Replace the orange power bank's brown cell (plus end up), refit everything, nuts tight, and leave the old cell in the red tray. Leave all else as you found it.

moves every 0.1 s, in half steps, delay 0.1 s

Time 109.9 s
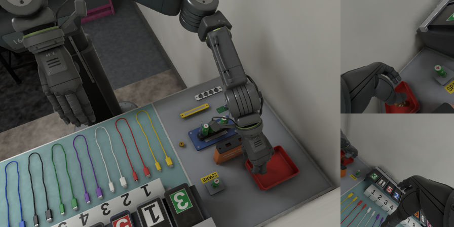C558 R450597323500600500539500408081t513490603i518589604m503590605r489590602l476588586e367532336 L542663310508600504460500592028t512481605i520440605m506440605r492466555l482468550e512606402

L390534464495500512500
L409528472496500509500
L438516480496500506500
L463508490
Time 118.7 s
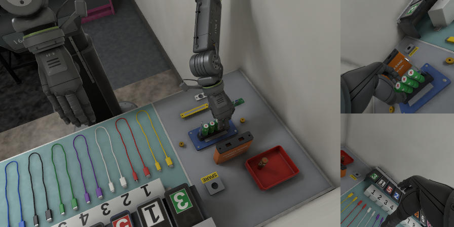C558 R450597323500600500539500408081t513490603i518589604m503590605r489590602l476588586e367532336 L528672350510599504459500591028t512481605i520440606m505440605r491466553l482466547e517599440

L495400521t500503500i500498500m500498501l500500501
L492414556497502504500t500504500i500496500m500496501
L489452593497502508500m500496500l501500501
L488502614497502508500
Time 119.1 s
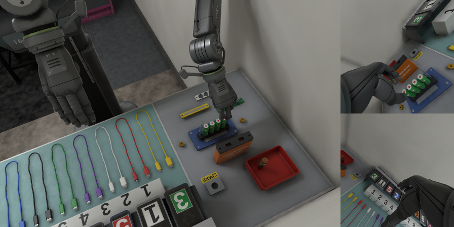C558 R450597323500600500539500408081t513490603i518589604m503590605r489590602l476588586e367532336 L528658353510599504459501591031t512483605i520439606m505439606r491466555l482467549e517593446

L488542618497500508500
L488572609497500508500
L489590602497500508500l500501501
L490598595499502507500
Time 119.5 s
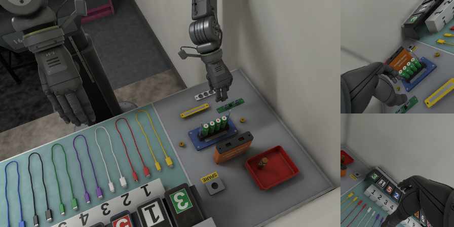C558 R450597323500600500539500408081t513490603i518589604m503590605r489590602l476588586e367532336 L526662371506600501460501592035t512484605i520437606m505436605r491466555l482467549e512584459

L491596592499502507500
L488580578499502507500
L489560562
L492536538
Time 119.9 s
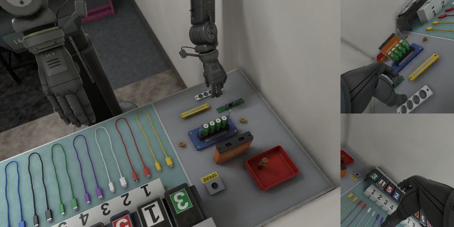C558 R450597323500600500539500408081t513490603i518589604m503590605r489590602l476588586e367532336 L525678386502600500460500592036t512485605i520436606m505436605r491466555l482468550e511583462

L494518519
hold
hold
hold
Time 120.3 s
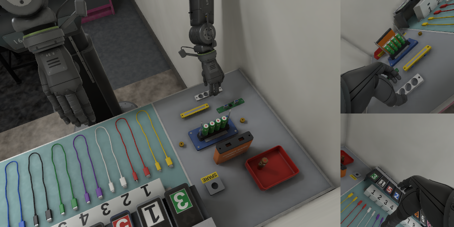C558 R450597323500600500539500408081t513490603i518589604m503590605r489590602l476588586e367532336 L525682391501600500461500592036t512485605i520437606m505436605r491466555l482468550e510584463

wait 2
L500512500
L500526500t500497500i500504500m500502500
L500534500t500495500i500506500m500505500
L500530500t500495500i500507500
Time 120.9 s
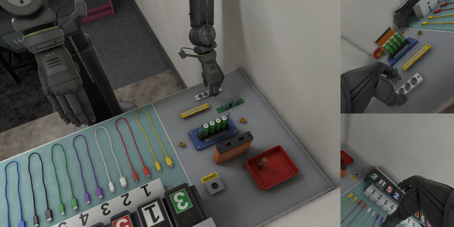C558 R450597323500600500539500408081t513490603i518589604m503590605r489590602l476588586e367532336 L525684391501600500461500592035t512484605i520437606m505436605r491466555l482468550e511585462

L498518501t500495500i500507500m500505500
Lt500496500i500507500m500505500
Lt500495500i500507499m500505500
Lt501500500i500502499m500505500
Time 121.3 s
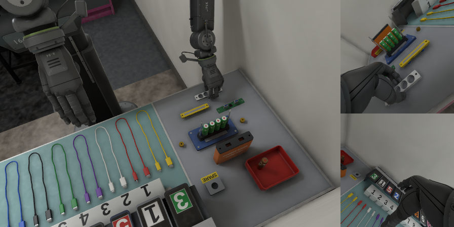C558 R450597323500600500539500408081t513490603i518589604m503590605r489590602l476588586e367532336 L525688391501600500461500592022t512479605i520445606m505443605r491466555l482468550e512587460

Lm500505500
Lt501496499i499503499m501500500
Lt501486497i499507499m500502499r500500499l501500499
Lt501477493i498511497m500506497r500500497l501500498
